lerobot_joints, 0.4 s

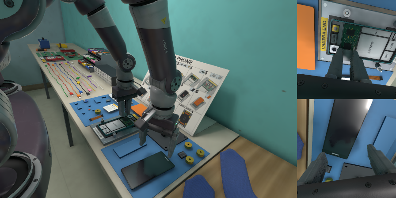R joints -2 24 24 106 0 25 -23, 414 -176 63, 0 0 -100, -41 91 0, 86. L joints -17 32 24 93 -1 31 108, 447 69 47, 0 1 -100, -100 1 0, 20. Torso joints 672. Base. Camera 137 -439 421, 58 67 -46, 78 -62 8
{"right_j1.pos": -2.1, "right_j2.pos": 23.9, "right_j3.pos": 24.4, "right_j4.pos": 106.4, "right_j5.pos": 0.4, "right_j6.pos": 25.3, "right_j7.pos": -22.8, "right_grip.pos": 92, "left_j1.pos": -17.4, "left_j2.pos": 32.1, "left_j3.pos": 24.1, "left_j4.pos": 93.1, "left_j5.pos": -0.5, "left_j6.pos": 30.9, "left_j7.pos": 107.5, "left_grip.pos": 21, "t1.pos": 671.8, "forward.pos": 0.0, "left.pos": 0.0, "turn_left.pos": 0.0}

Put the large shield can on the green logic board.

{"right_j1.pos": -2.1, "right_j2.pos": 23.8, "right_j3.pos": 24.4, "right_j4.pos": 106.4, "right_j5.pos": 0.5, "right_j6.pos": 25.3, "right_j7.pos": -22.9, "right_grip.pos": 92, "left_j1.pos": -18.3, "left_j2.pos": 34.0, "left_j3.pos": 24.8, "left_j4.pos": 92.1, "left_j5.pos": 0.0, "left_j6.pos": 29.0, "left_j7.pos": 108.0, "left_grip.pos": 17, "t1.pos": 671.8, "forward.pos": -0.1, "left.pos": 0.2, "turn_left.pos": 0.0}
